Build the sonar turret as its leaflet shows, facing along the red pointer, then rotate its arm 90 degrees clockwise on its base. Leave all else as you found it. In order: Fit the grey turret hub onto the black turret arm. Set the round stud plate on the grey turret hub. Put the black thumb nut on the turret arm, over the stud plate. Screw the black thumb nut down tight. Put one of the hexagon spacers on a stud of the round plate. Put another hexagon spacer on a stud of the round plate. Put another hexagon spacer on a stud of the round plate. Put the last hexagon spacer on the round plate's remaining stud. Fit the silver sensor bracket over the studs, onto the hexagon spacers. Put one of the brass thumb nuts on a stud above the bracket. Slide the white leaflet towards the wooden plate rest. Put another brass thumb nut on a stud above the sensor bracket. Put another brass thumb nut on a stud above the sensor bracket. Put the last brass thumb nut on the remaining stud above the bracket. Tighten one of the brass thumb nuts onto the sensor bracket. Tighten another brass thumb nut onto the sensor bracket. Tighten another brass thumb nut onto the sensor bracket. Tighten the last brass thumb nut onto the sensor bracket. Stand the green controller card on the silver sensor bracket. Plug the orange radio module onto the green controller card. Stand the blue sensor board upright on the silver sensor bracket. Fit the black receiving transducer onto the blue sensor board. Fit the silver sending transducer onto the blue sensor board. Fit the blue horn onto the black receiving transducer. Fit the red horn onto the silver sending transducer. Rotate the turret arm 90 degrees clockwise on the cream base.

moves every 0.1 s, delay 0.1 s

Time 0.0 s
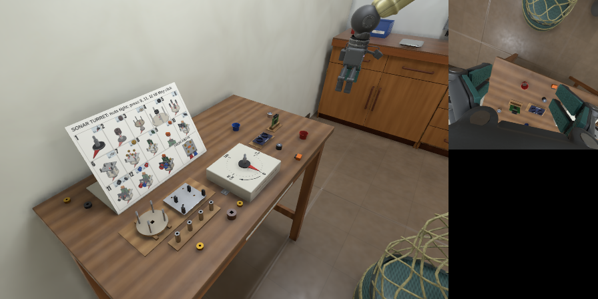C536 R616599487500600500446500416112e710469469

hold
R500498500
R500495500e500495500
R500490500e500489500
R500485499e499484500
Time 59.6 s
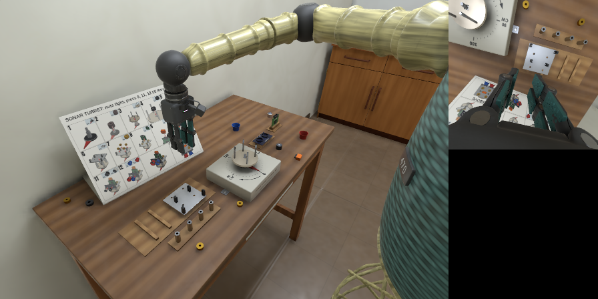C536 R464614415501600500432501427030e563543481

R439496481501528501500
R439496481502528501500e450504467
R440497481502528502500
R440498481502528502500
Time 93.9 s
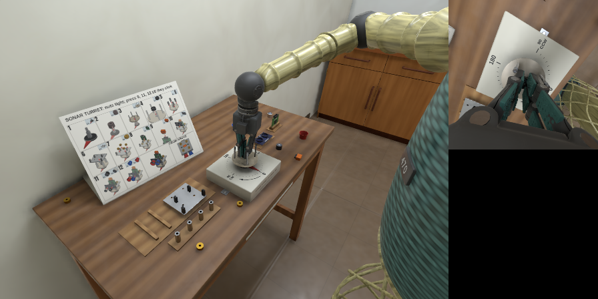C536 R517633432499600500588501453010e619550490

hold
R500501499500503500500
R500499499500501500500
R500498499500481500500
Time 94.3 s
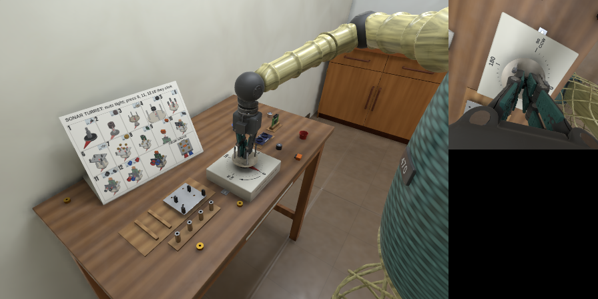C536 R517633432500600500587501450010e619550490

R500498500500460500500
R500498500500450500500e500498500
R500499499500448500500
R500500499500447500500
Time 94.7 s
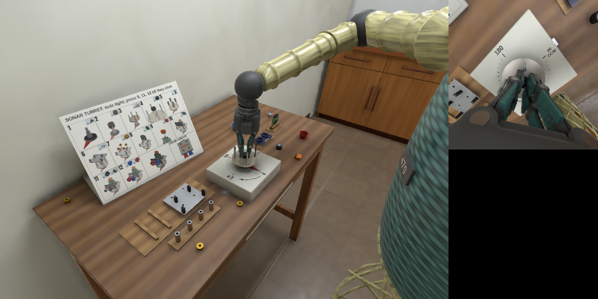C536 R517633432499600500600501496010e619549490

R499500500500447500500e499499500
R499500500501448500500
R500500499501448500500
R500499499500447500500
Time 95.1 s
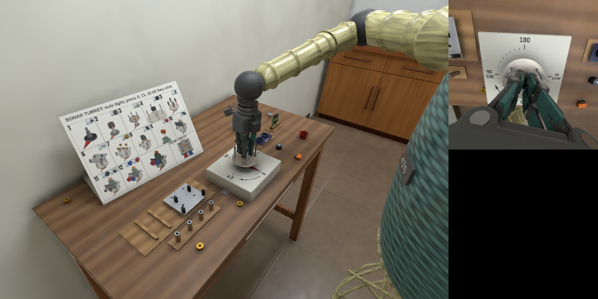C536 R517633432500600500573500568010e619548490

R500500499500447500500e500499500
R500499499500448500500
R501500499500448499500
R500499500500448500500e499497500
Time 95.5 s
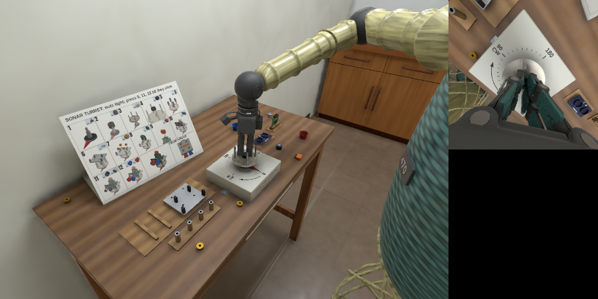C536 R517633432500600500503500600010e618547491

R500500500500447500500
R500500499501447500500
R499499499501448500500e499498501
R499499499500448500500
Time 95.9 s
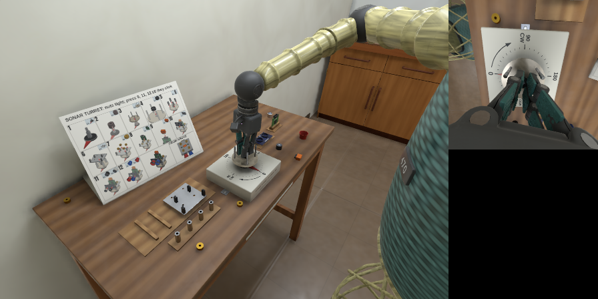C536 R517633432500600500431500572010e618545491

R500500499500447500500
R500500500500447500500e500499500
R500500500500448500500
R500500499500448500500
